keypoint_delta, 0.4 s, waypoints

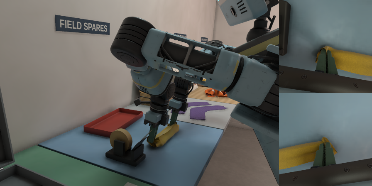R 170 367 1044, -16 98 8, 49 1 87, 4. L 62 367 852, -14 99 9, 49 -1 87, 2. Base. Camera 1199, 1 21 98, 100 -4 0

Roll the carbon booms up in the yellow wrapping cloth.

R492479520501498459511505476 L498502501500500494504499502 B499500500
